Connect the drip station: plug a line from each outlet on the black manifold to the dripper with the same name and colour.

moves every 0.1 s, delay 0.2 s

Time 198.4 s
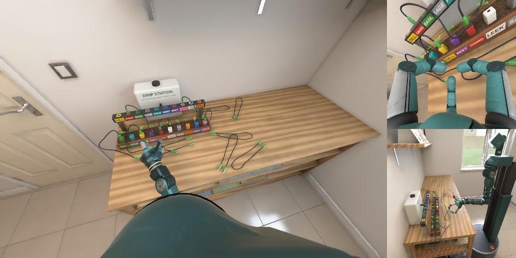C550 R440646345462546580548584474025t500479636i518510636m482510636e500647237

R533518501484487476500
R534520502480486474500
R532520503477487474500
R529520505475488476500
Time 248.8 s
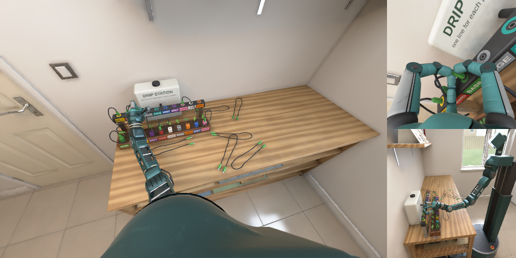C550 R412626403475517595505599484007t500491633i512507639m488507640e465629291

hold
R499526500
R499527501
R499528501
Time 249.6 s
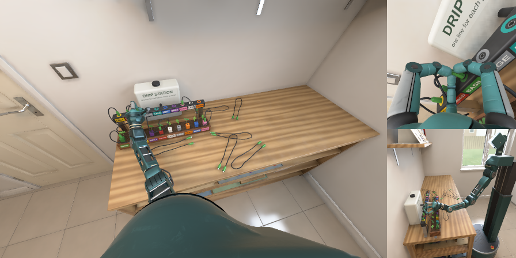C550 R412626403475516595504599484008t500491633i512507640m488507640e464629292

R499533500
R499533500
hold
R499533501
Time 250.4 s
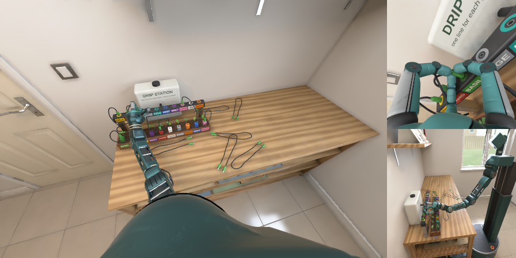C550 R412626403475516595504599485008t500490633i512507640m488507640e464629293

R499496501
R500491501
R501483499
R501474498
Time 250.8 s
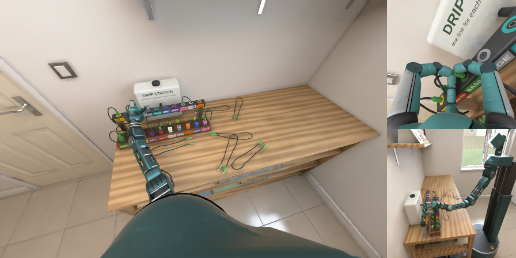C551 R413625401475521594507598480007t500492632i512507640m488507640e466630288

R501473499
R500473500
R500476501
R499481500
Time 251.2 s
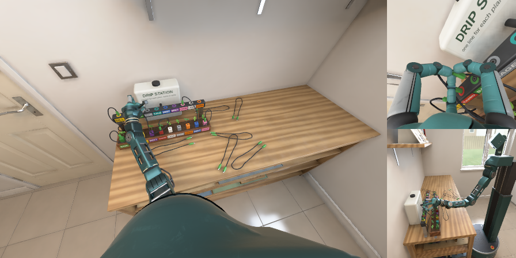C550 R413615401474521594507598480007t500492633i512507639m488507639e465630290

R500488500
R500495499
hold
R500500500
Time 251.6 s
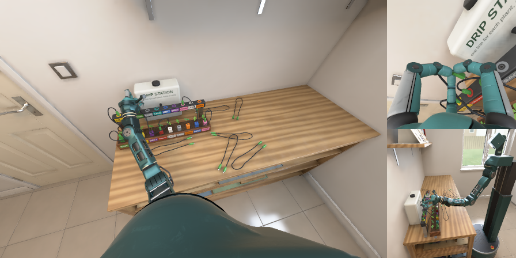C550 R413609401474521594507598480007t500492633i512507639m488507639e465629290

hold
hold
R501505509497501500500
R502510518493501500500
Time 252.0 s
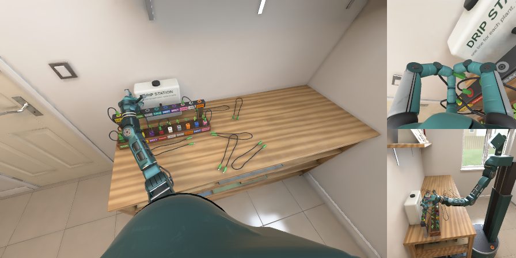C550 R413608401474521594507598480007t500492633i512507639m488507639e465629290

R502511522492501500500
R501513521492500499500
R500516513
R500519504498500500500
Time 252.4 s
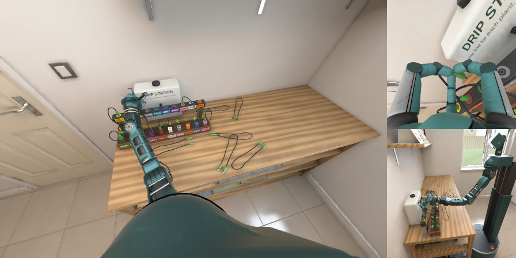C550 R413613408476529592507596471007t500492633i512507639m488507639e464625294

R500520500
R500517499
R500515499
R499512499
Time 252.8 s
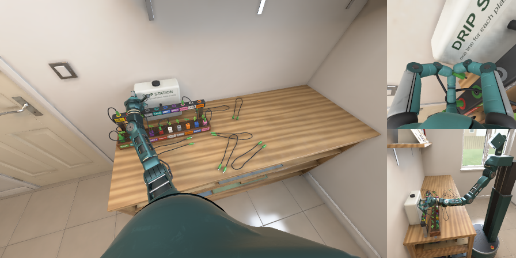C550 R413620411475532591507595468007t500492633i512507639m488507639e463624297

R499508498
R499505496
R498503493
R497502491
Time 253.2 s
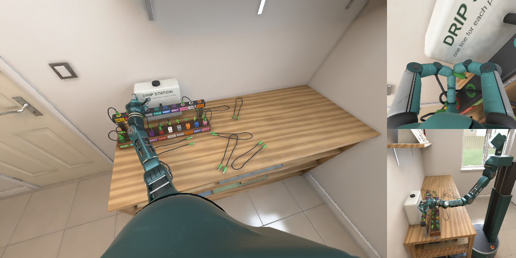C550 R413624410475533591507595468007t500492633i512507639m488507639e463624296

R496501490
R497501491
R498501494
hold
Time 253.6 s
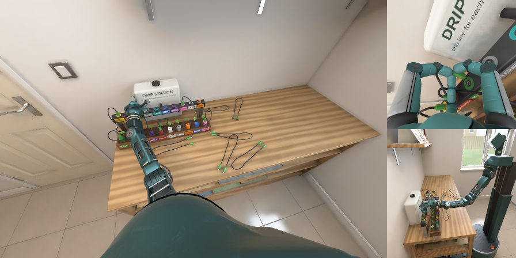C550 R412625406476533591507595468007t500492633i512507639m488507639e464626293

R499502499
R499503500
R499505499
R500507498
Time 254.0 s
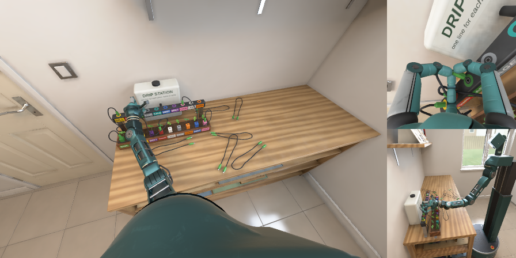C550 R412625405476532591507595468007t500492633i512507639m488507639e464627292

R501508495
R501509492
R502509490
R502508490t500508495m521488481
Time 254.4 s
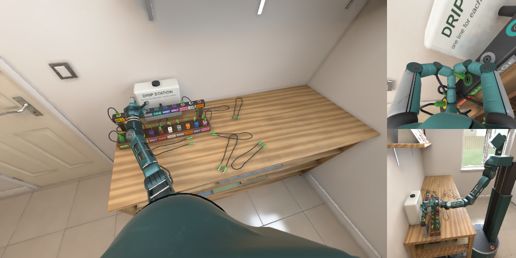C550 R412625404476532592506595469007t500492633i512507639m488507639e464627292

R502511491
R501514493i478487480
R501516495
R500518496
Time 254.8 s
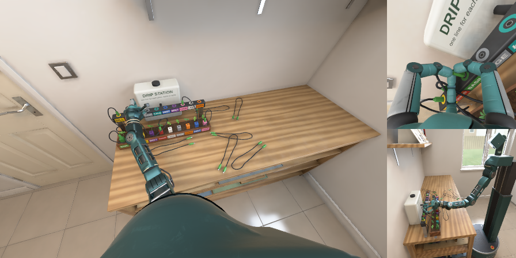C550 R413625401475531592506595470007t500493631i512507640m488507640e465630289

R500521497
R500523497
hold
hold
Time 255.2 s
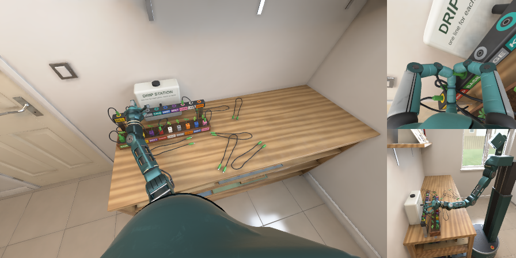C550 R413626401475530592505596471006t500493631i512507640m488507640e465630289

R500513498
R499507499
R499503500
R499500500t500506498
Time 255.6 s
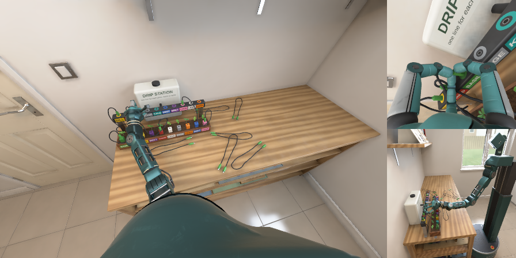C550 R413626401475531592506595470006t500493631i512507640m488507640e465630289

R500499499t500502500i484491485m516491485
Rt500493503i496498492m504498492
Rt500487505i505503496m496503496
Rt500485506i505503496m494503496
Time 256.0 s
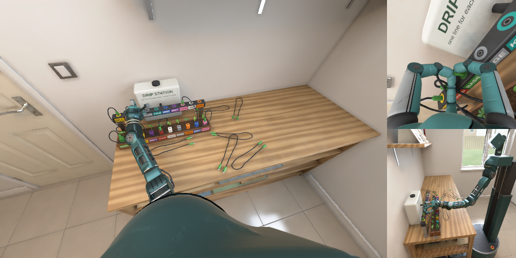C551 R413626401475532591507595468006t500494631i512507640m488507640e466630288

Rt500486506i505503497m495503497
Rt500490505i503502500m494503500
Rt500493503i501500500
hold
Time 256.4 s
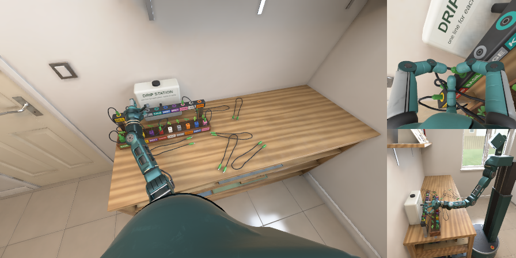C550 R413626400475532591507595468023t500480636i518510636m483510635e466631288

R501498497
R502496493m498501501
R503493487t500498502m499500501
R505489482t500503500m501499501
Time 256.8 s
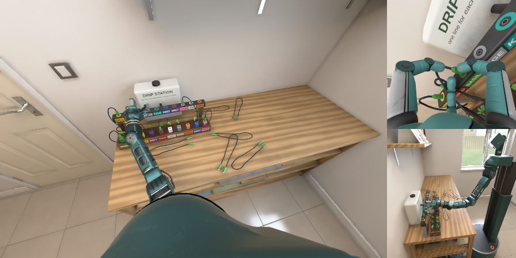C550 R413626399475533591507595468028t500476637i518510636m481511636e466631288

R507486476t500505498m502499500
R508484472m502499500
R508485472
R506487475
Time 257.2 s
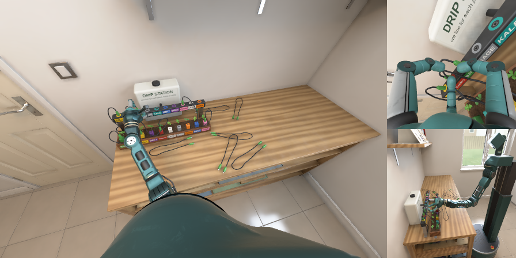C550 R415621391475533591507595468026t500478637i518510636m481511636e468635282

R504492485
hold
hold
hold
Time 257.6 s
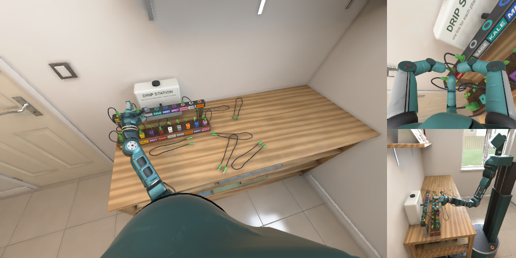C550 R418616382475533591507595468025t500479636i518510636m482510636e471638276

R503500487506501489500
R506500474513501477500
R507501469516501470500
R507501472516501469500
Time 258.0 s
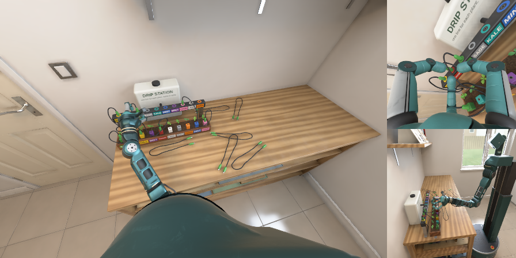C551 R419616379480530593517595473025t500479636i518510636m482510636e472639274

R506501475516502468500
R506502477517502468500
R505502478517502469500
R506502478517503469500
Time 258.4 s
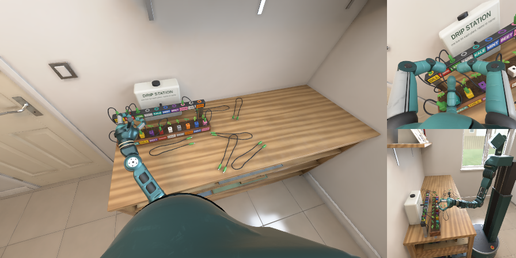C550 R422616367492513599559581494025t500479636i518510636m482510636e478644265

R507502480517504469500
R508503482518504469500
R509504484517504470500
R510505485516504470500
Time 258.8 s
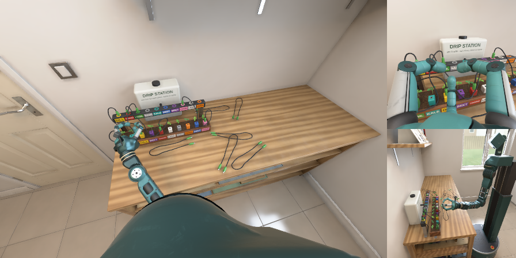C550 R425616358497490599589546507025t500479636i518510636m482510636e485646257

R511506486516504470500
R512507487517505469500
R513507488517505469500
R514508490517505469500
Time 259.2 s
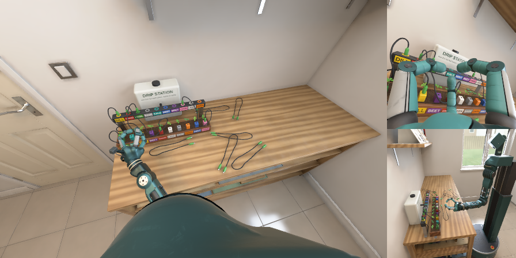C550 R429618352493467594600500507025t500479636i518510636m482510636e492647250

R515509492516506469500
R516510493516506469500
R516510495516506469500
R516510496516506469500
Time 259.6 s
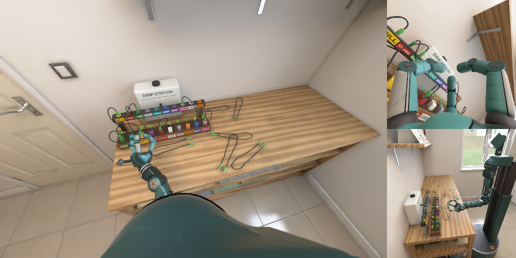C550 R434621347481451585589455494025t500479636i518510636m482510636e497647243

R516510498515505469500
R517510499514505468500
R518510500514505468500
R517510500514505468500
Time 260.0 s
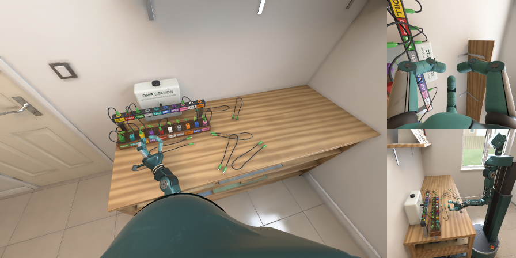C550 R441625345462445575559424474025t500479636i518510636m482510636e499647238

R517510501514504467500
R517510502513503467500
R517510503512503467500
R516509503511502466500
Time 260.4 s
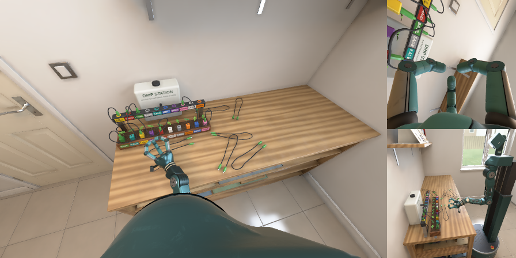C550 R447630345441454567516413454025t500479636i518510636m482510636e498646235

R516509502510501466500
R517509502510500466500
R517508502509499466500
R516508503508499466500
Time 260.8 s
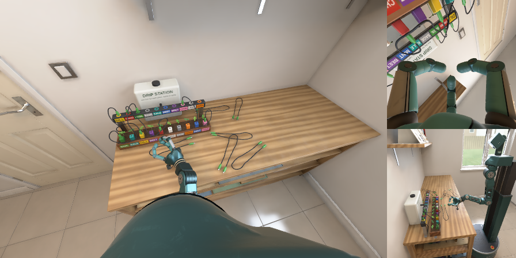C550 R454635346425478562473424440025t500479636i518510636m482510636e495647235

R516509502507498466500
R516510502506496465500
R517509503505495465500
R517510503504494465500
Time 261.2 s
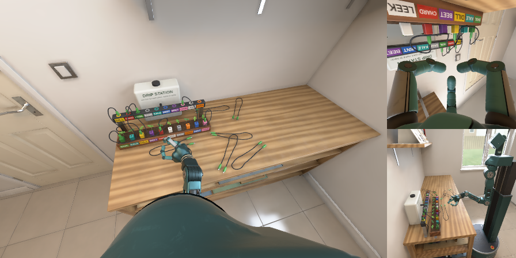C550 R461639347420511559443454432025t500479636i518510636m482510636e495647238

R517510503503494465500
R517511502502493465500
R518511502500492465500
R519512503497491465500
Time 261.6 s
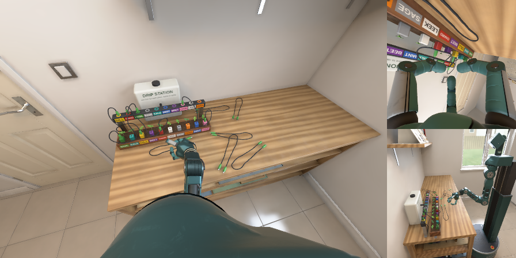C550 R469645348430547554435490425025t500479636i518510636m482510636e495647245

R519513504495491466500
R520515504493490466500
R521516506490490467500
R522517508488491468500
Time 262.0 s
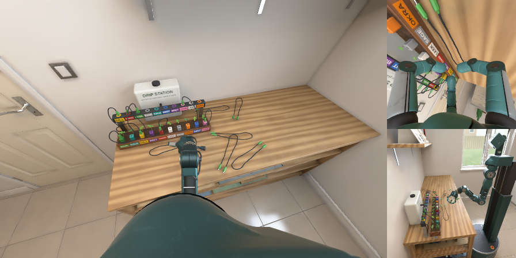C550 R478651349457579543448517416025t500479636i518510636m482510636e495647254

R523520513485492472500
R523522518482495478500
R518520528483498487500
R511517535486501494500
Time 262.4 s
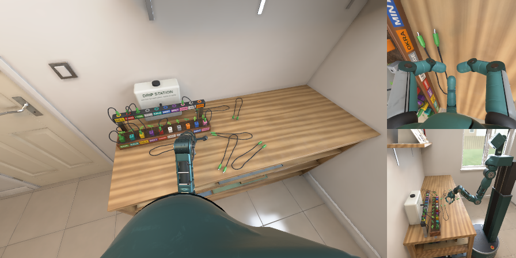C550 R488660353491597521468518407025t500479636i518510636m482510636e493645268

R504511532489501498500
R498505524493500500500
R496501513497500500500
hold
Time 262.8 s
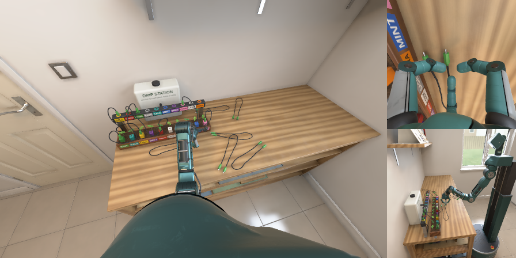C551 R492666365500600501469501405025t500479636i518510636m482510636e492637286

hold
hold
R498510500500496500500
R496518499500493500500
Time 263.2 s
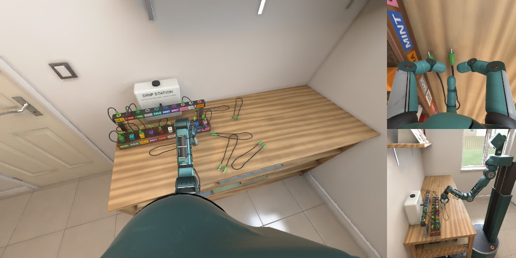C550 R492666367500600500469500405025t500479636i518510636m482510636e491635291

R496519499
R497515500
R498512499
R500508499
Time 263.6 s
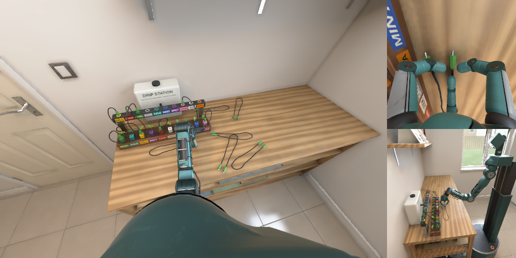C550 R490673367500600500475500403025t500479636i518510636m482510636e491636288

R500506500
hold
R501504500
Rt500502501i498499501m500500503
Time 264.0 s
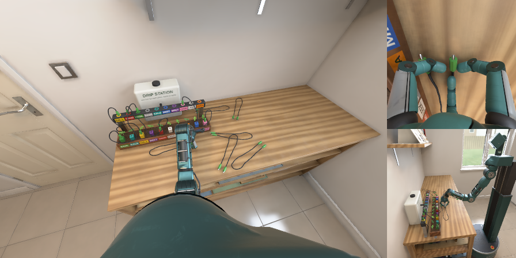C550 R490675367500600500475500403024t500480636i518510636m483510634e491637287

Rt500504500i496498500m502499502
Rt500504500m498501502
Rt500505500i500500499
Rt500504500i501501500
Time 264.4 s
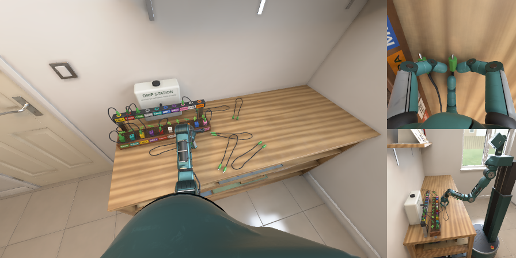C550 R490675367500600500475500403020t500482637i516509637m484509634e491637287

Rt500504500
Rt500500499i499500500
Rt500504497i492496496m505497499
Rt500508494i486492491m511494495
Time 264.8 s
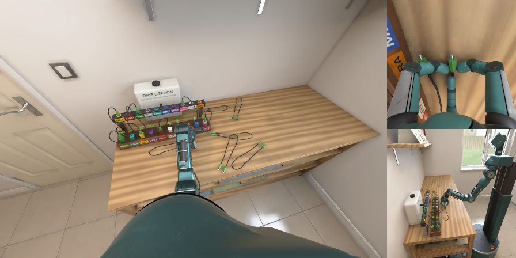C550 R490675367500600500475500403018t500487637i517510636m483510634e491637287

Rt500512491i483490487m515492491
R502502501t500511492
R501498500t500511493m509495494
R501493500i484491489m503498500
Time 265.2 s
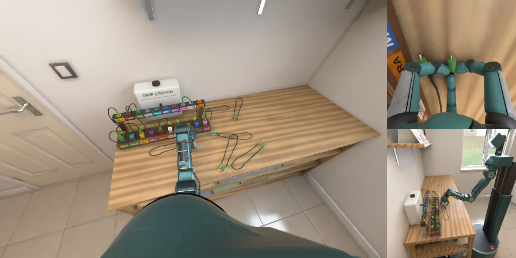C550 R490676367500600500475500403008t500489634i514508635m492504629e491637287

R500488500
R500484501i484491488m503498499
R500480500
R500479500
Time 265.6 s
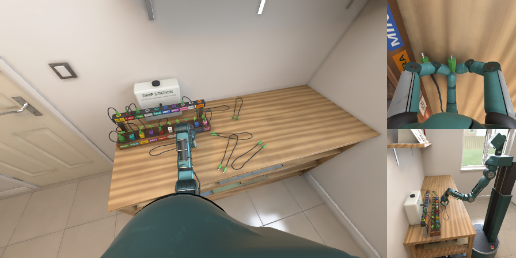C550 R490672367500600500475500403005t500489635i514508636m495503629e491637288

R500486500
hold
hold
R500500500
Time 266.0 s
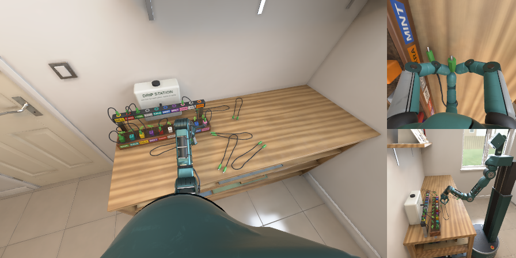C550 R490666367500600500475500403005t500489635i514508636m495503629e491635290

R498498498
R490492485501501500500
R481485471502502499500
R474480462504504497500
R471477458507506497500
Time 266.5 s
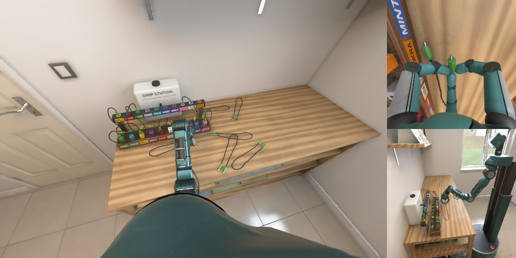C551 R487663362500600501474501403005t500489635i514508636m495503629e490636288

R469477457509506498500
R469477457511506498500
R468477458514506499500
R467476459516506502500
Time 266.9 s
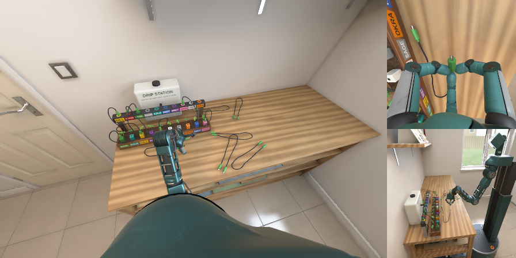C550 R475654346505599513467513407005t500489635i514508636m495503629e485641277

R466475460519505504500
R465475462521504506500
R465475464523503509500
R464475465524502512500
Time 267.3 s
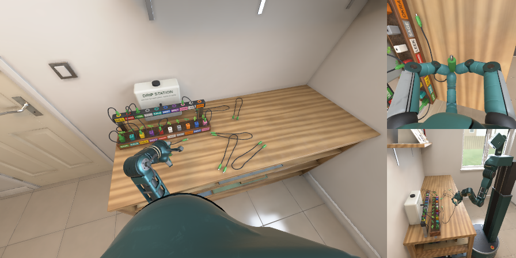C550 R461643329504593538459536416005t500489635i514508636m495503629e482645262

R463474467524500515500
R462474469524498517500
R461474471524496519500
R460474472523495521500
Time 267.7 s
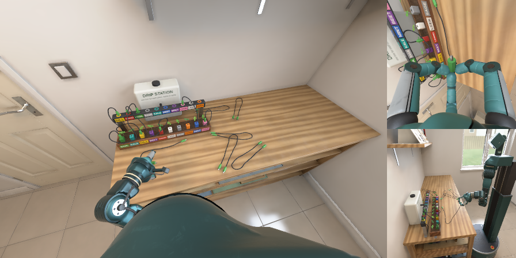C550 R446632316489573567449554433005t500489635i514508636m495503629e485647251

R459473473522493522500
R458473474521492522500
R458475478519492523500
R459478485516492524500
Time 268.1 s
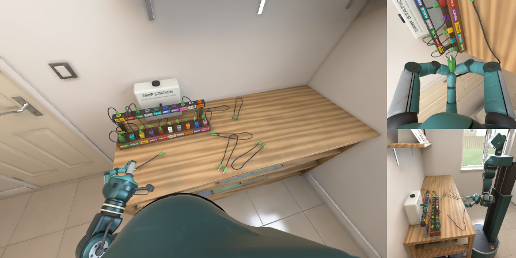C550 R428619304466541585436556447005t500489635i514508636m495503629e488647247

R466490508508498520500
R475502532499504516500
R486512548493507516500
R493518553491506518500
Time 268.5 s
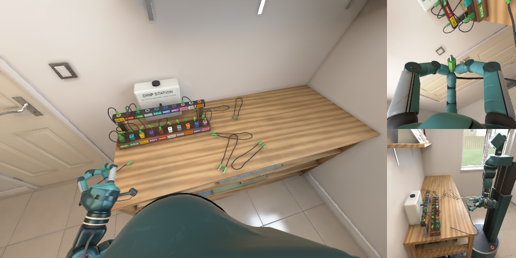C550 R413612303454513588423544453005t500489635i514508636m495503629e484647246

R498520554489505520500
R499520553489505522500
R498520552489506523500
R498520552489506524500
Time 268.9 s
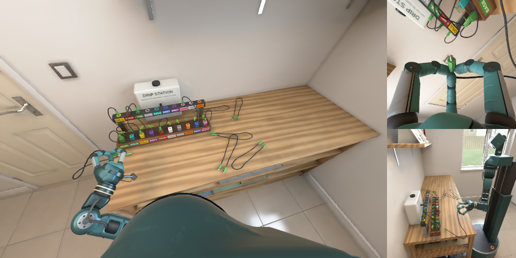C550 R410619325458512590411515456005t500489635i514508636m495503629e476645250

R497520553489507525500
R497519553489508524500
R495515553489509522500
R492513552490509520500
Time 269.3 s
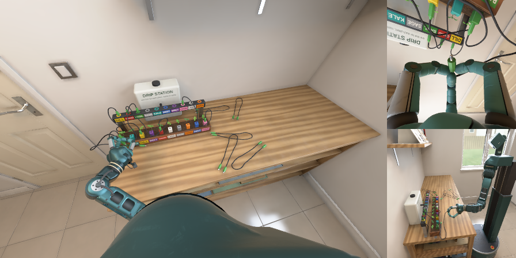C550 R408627348463511592409476466005t500489635i514508636m495503629e469642259

R490513547490508516500
R491515538490507510500
R493513528492505504500
R495511518494503501500
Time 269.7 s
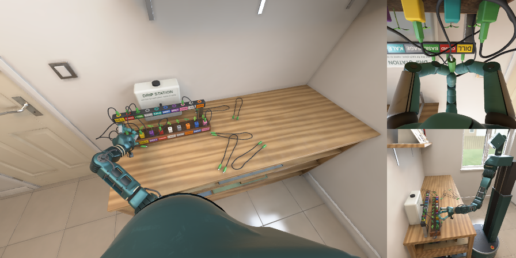C550 R405633368471515595416449482005t500489635i514508636m495503629e459635272

R498506509
hold
hold
hold
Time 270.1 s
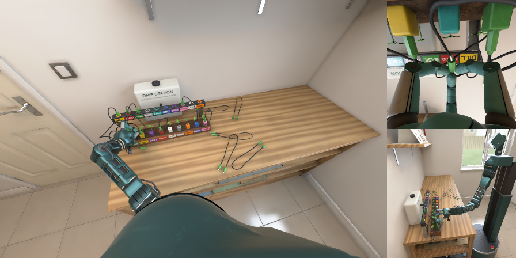C550 R404638375475521594416447489005t500489635i514508636m495503629e454630279

hold
hold
hold
R499504501
